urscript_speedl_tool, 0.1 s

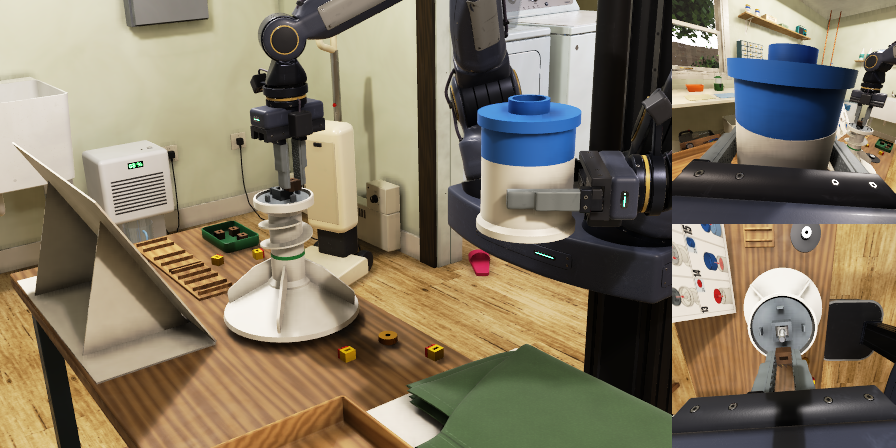R -88 357 1228, 0 100 1, 79 0 61, 19. L 188 266 851, -99 0 17, 17 0 99, 98. Base. Camera 1356, -2 34 94, 100 5 0

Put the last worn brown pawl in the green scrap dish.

speedl(in_tool([0.019, 0.008, -0.124, 0.08, -0.02, -0.08]), a=5) # right
rq_move(255) # right
speedl(in_tool([0.000, 0.000, 0.000, 0.00, 0.00, 0.00]), a=5) # left
rq_move(51) # left
set_base([0.000, 0.000, 0.00])
